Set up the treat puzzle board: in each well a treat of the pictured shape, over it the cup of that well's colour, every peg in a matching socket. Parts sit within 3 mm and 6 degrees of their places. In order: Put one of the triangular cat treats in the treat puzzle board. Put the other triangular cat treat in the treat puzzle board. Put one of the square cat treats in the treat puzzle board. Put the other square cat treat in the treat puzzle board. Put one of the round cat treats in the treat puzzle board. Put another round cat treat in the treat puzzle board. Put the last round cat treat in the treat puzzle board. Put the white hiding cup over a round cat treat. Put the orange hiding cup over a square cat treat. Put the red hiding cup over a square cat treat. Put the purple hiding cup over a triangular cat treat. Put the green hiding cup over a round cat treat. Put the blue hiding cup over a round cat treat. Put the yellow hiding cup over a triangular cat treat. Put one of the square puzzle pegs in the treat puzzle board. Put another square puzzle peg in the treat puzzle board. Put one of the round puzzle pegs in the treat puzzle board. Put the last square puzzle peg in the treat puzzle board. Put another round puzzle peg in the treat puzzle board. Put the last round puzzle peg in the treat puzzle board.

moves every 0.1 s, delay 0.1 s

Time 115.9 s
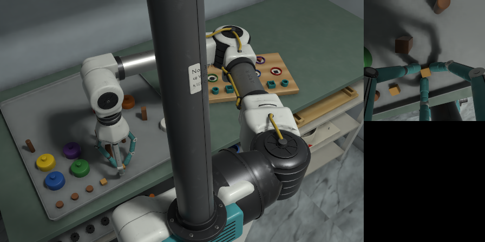C548 R453706391500600500596500472017t500487700i513508700m486508700e530637435

Rm503498498
hold
Ri497497498m503498499
R500499498
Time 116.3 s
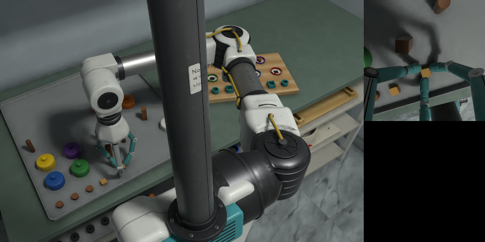C548 R453706391500600500596500472016t500487700i513508700m486508699e530637435

hold
hold
R500495499
R500491499
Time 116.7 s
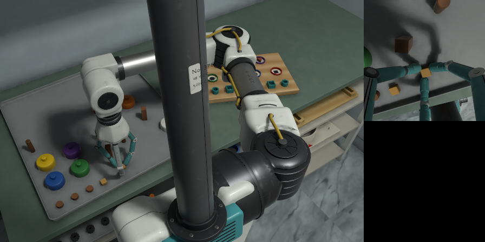C548 R454706391500600500596500472016t500487700i513508699m486508699e530637435

R500485499
R500482499
R499485499
hold
